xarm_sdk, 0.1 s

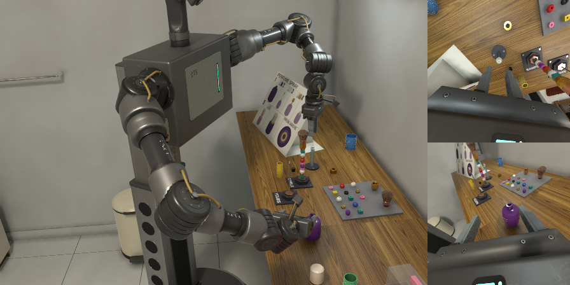R 473 -69 121, -9 93 -35, 100 10 0, 85. L 351 441 166, 0 0 -100, -4 -100 0, 30. Base. Camera 821 -1089 907, -47 76 -44, 87 50 -7
right.set_servo_cartesian([473.1, -69.2, 120.7, -179.8, -69.5, 95.3])
right.set_gripper_position(657)
left.set_servo_cartesian([351.4, 440.9, 165.6, 179.8, 0.1, -2.5])
left.set_gripper_position(232)
base.move(0.0, 0.0, 0.0)

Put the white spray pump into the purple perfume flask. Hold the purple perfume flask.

right.set_servo_cartesian([486.1, -67.9, 100.1, -179.6, -74.5, 89.0])
left.set_servo_cartesian([351.4, 440.9, 165.6, 179.8, 0.0, -2.5])
